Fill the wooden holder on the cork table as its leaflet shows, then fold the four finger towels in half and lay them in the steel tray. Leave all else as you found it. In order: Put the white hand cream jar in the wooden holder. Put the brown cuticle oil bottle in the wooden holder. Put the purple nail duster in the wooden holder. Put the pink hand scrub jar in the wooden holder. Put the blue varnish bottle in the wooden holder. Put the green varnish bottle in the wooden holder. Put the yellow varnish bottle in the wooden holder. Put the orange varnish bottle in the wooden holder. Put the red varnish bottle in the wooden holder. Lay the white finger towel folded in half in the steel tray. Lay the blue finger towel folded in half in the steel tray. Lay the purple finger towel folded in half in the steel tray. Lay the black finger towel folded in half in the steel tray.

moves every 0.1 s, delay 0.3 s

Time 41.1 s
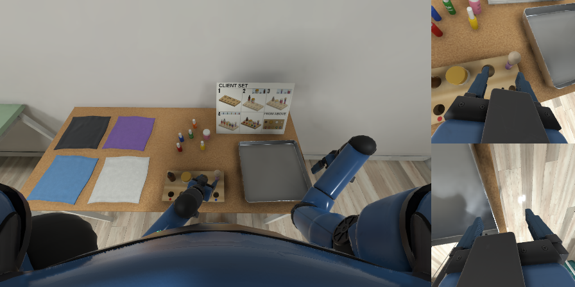C558 R629680326500600500600500501094e577647270 L491678315527575561592499461060e423646220 E500558

L499497543493505504500
L502500547493504505500
L502500546494504505500
L501499545494504504500
L501499545493504504500
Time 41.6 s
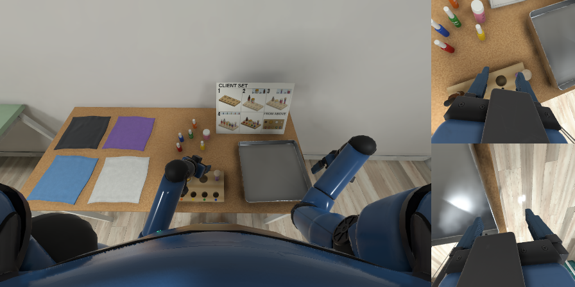C558 R628680326500600500600500501094e577647270 L486670332526584547587500451060e442652233 E500558

L502499545493504504500
L502500545494504504500
L502501545494505504500
L501503544495505504500
L500509542496503503500
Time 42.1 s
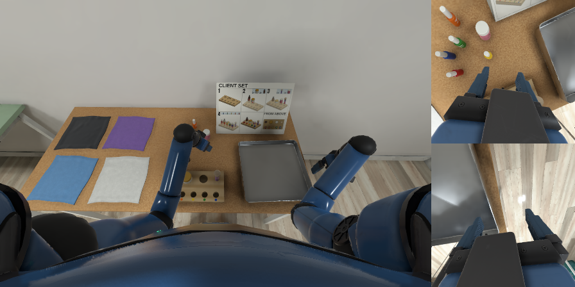C558 R629680326500600500600500501094e577647270 L487670357523591533583500444060e453651265 E500558

L500516541497502503500
L500520540497503503500
L499521538498503502500
L499522529499502501500
L500521517
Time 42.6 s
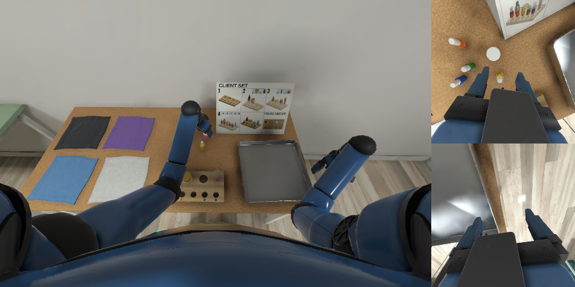C558 R628680326500600500600500501094e577647270 L487676381519596523579499438060e458641290 E500558

L500517507
L500513501
L500507499
L500502499500500501500
hold
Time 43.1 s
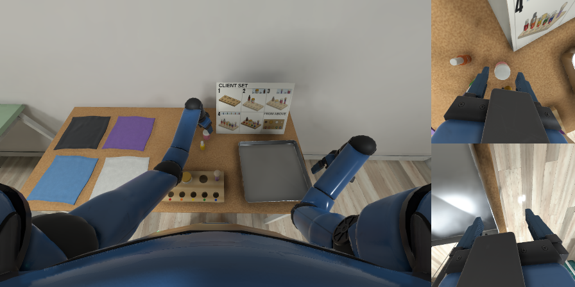C558 R628680326500600500600500501094e577647270 L487687392518596520577499436060e459632302 E500558

L500500500500500500500
hold
L500503500
L500507500
L500512500
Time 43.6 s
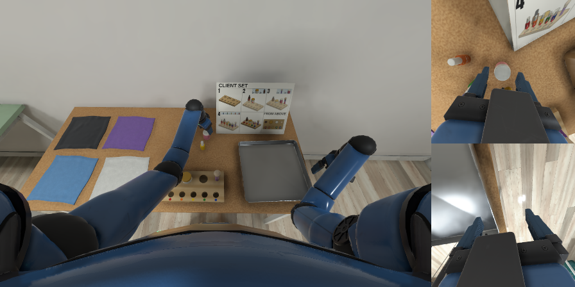C558 R628680326500600500600500501094e577647270 L487688392517596520577500436060e459633302 E500558

L501515501
L501515501501500499500
L500513500
L500511500
L500507500
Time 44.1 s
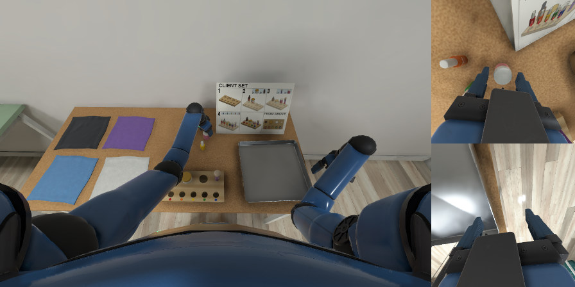C558 R629680326500600500600500501094e577647270 L487694392518596520577500436060e459632302 E500558

hold
hold
L500500500500499500460
L500500500500499500460
L500499500500500500460
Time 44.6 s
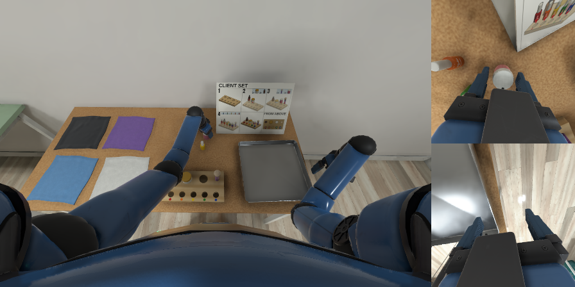C558 R628680326500600500600500501094e577647270 L487698392518596521577500436060e459632302 E500558

L500499500500500500460
L500500500500500500460
L500499500500500500490
L500499500500500500490
L500500500500500500490
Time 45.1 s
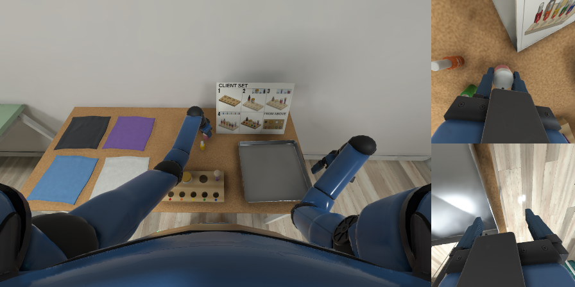C558 R629680326500600500600500501094e577647270 L487698392518596521577499437041e459632302 E500558

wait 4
L500493500
L500485500
L500476499
L500469499
L500462499
L500460498500501500500
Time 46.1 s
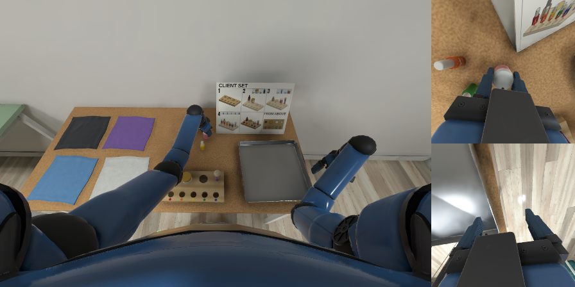C558 R628680326500600500600500501094e577647270 L487694392518596521577500437041e459633301 E500558

L499466490500502500500
L498476480500504500500
L498488468500506500500
L497496459500507500500
L496499455500508500500
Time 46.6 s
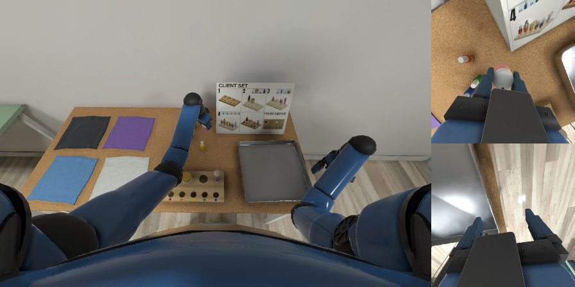C558 R628680326500600500600500501094e577647270 L487676390518596521577500436041e459633301 E500558

L497500455499509501500
L497501455499509501500
L497501455499508500500
L498501455500507500500
L499502455500506500500
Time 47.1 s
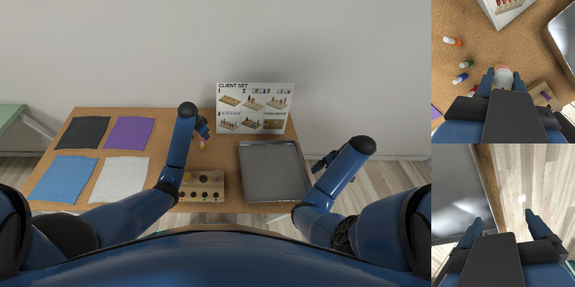C558 R629680326500600500600500501094e577647270 L485672367520596519566501425041e456645281 E500558

L500504455
L500505456499502500500
L501506456
L502507458
L501513465
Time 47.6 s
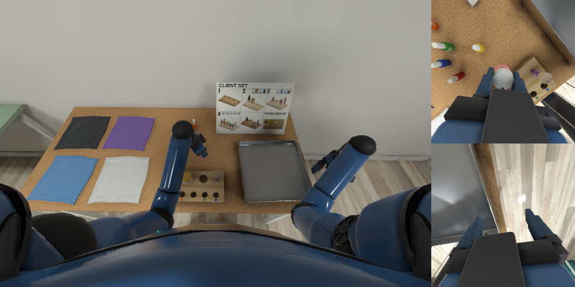C558 R629680326500600500600500501094e577647270 L485673345522596517558501419041e452651265 E500558

L501520474
L501525485
L500525495
L500520499
L500513500
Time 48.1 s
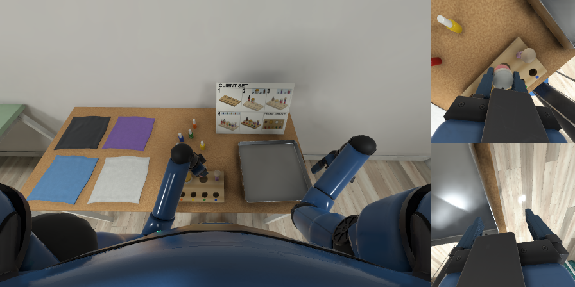C558 R629680326500600500600500501094e577647270 L485680325522596516558500418041e447653246 E500558

L500506500
hold
hold
hold
L500502500
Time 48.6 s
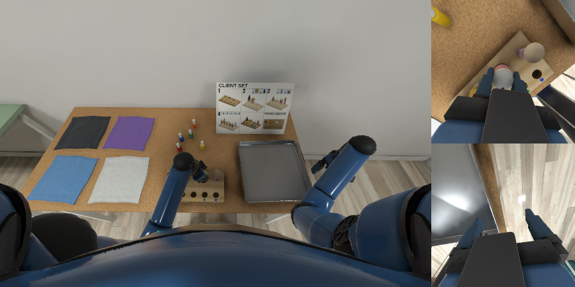C558 R628680326500600500600500501094e577647270 L485689323522596516558500418041e445653241 E500558

L500505500
L500506499500500499500
L500505499
L500504500
L500504500
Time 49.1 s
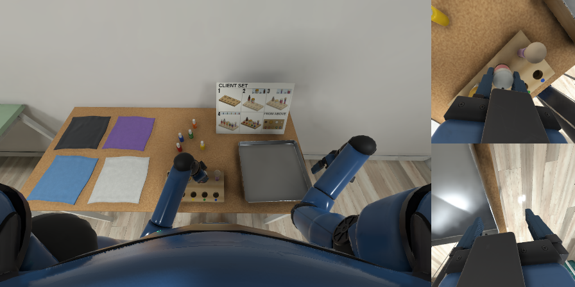C558 R628680326500600500600500501094e577647270 L485690323522596516557500418041e445653241 E500558

L500505500
L500506500
L500505500
L500504500
L500505500
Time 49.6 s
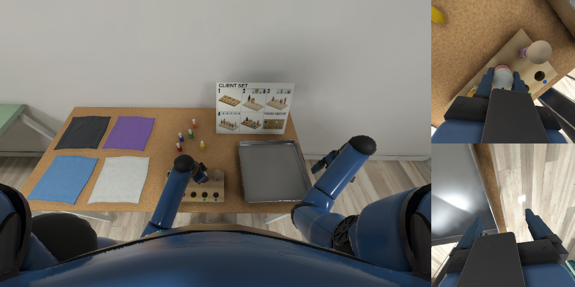C558 R628680326500600500600500501094e577647270 L486694323523596516558500418041e445653240 E500558

L499505500
L499505500
L500503500
L500499500
hold
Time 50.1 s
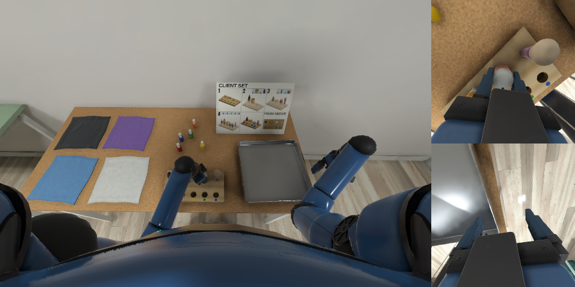C558 R629680326500600500600500501094e577647270 L485696323523596516558500418041e445653240 E500558

L500500500
hold
hold
hold
L500500500500500500515
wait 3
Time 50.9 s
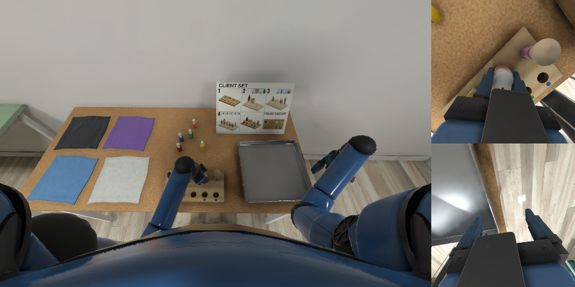C558 R628680326500600500600500501094e577647270 L485697323523596516558500418041e445653240 E500558

hold
hold
L500492500
L500484500
L500476500
L499470501500499500500
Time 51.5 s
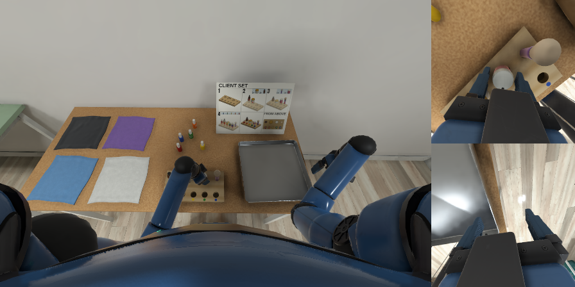C558 R628680326500600500600500501094e577647270 L485697323523596516558500418056e445653240 E500558

L495472508499495500500
L490477515499491500500
L486483522500487500500
L484488526500485500500
L483490528500485501500
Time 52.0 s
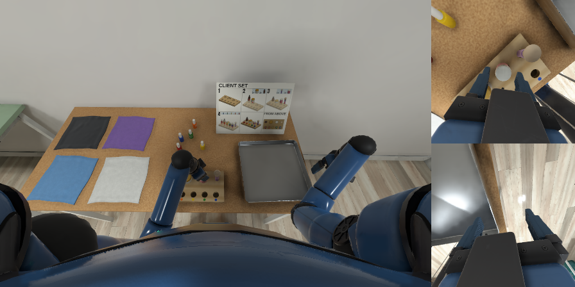C558 R628680326500600500600500501094e577647270 L484684325523596517560500420056e446653243 E500558

L482490528501484501497
L482493530501484500497
L481495533500485500500
L479499536500486500494
L478502539500487500492
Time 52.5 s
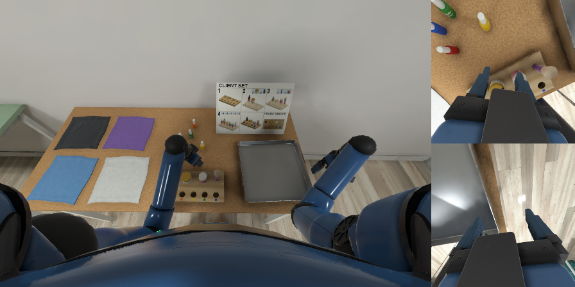C558 R629680326500600500600500501094e577647270 L476677339517596522580500440056e449652254 E500558

L478503541501487500500
L478503541501487501496
L478504540501487501500
L477504540501487500496
L478504540501487500500
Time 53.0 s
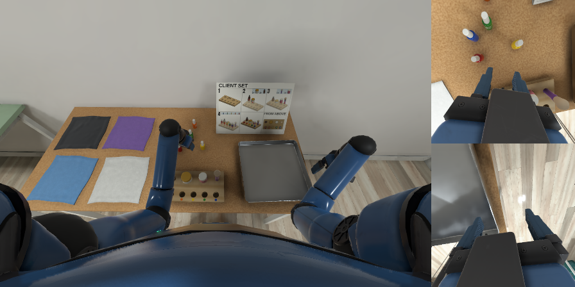C558 R629680326500600500600500501094e577647270 L464676359511596526593499463045e450650270 E500558

L479504539500488500500
L484508530500491500500
L490511519501494500500
L495512508
L499510501501499501497
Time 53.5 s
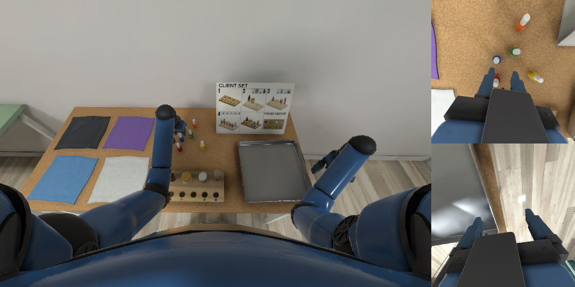C558 R629680326500600500600500501094e577647270 L451679383504596528599500488037e447642290 E500558

L500506499500500501497
L500502500500500500500
hold
hold
hold
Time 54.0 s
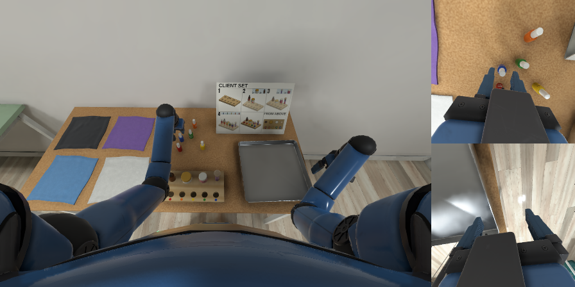C558 R628680326500600500600500501094e577647270 L449684386502596529600500492037e447641291 E500558

hold
L500503499
L500507499
L500511500
L500513500501500500500
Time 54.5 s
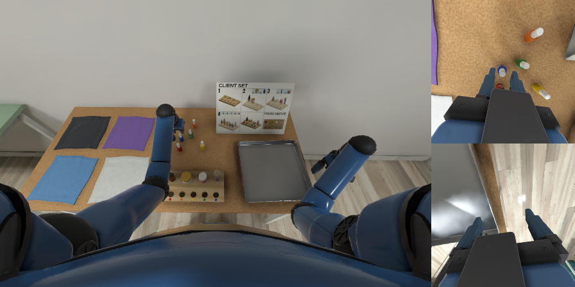C558 R629680326500600500600500501094e577647270 L449685386502596529600500492034e447641291 E500558

L500514499
L501512499
L501508500
L500506500
hold
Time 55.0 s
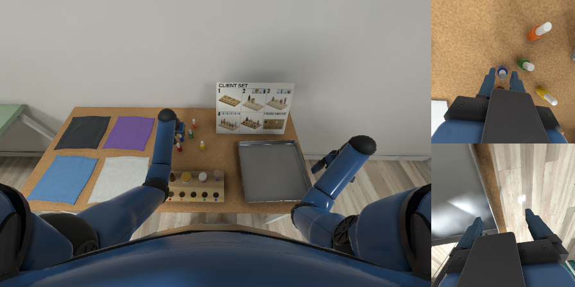C558 R629680326500600500600500501094e577647270 L449692386502596529600500492034e447642289 E500558

hold
L500500500500500500465
hold
L500499500
hold
hold
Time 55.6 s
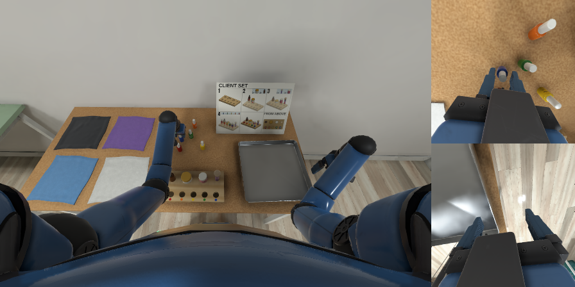C558 R629680326500600500600500501094e577647270 L449694386502596529600500492034e447642289 E500558

hold
hold
hold
L500493500
L500484500
L500475500
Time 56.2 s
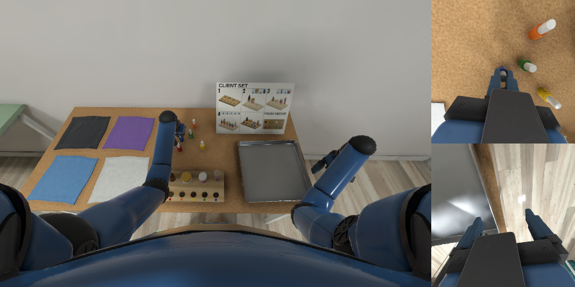C558 R629680326500600500600500501094e577647270 L449694386502596529600500492015e447642289 E500558

L500468499
L501461498
L502460495500501500500
L508471484500503500500
L514484471500504500500
